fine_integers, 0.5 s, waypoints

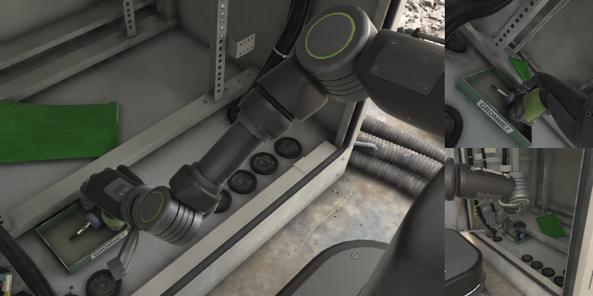R 541 47 133, 34 0 -94, 94 8 34, 32, tips 15 23 113, 26 69 114, 6 73 114, -12 48 55, -26 46 51. Camera 88 234 807, 46 -48 -74, -69 -72 4
54076,4676,13260,19406,21055,3362,3228,1546,2266,11299,2562,6944,11369,645,7285,11384,-1198,4803,5536,-2570,4570,5099

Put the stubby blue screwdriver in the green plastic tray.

54073,4667,13216,19399,21050,3368,5016,1625,1322,11373,2543,7997,11395,644,7985,11380,-1195,4681,6167,-2574,4379,5693
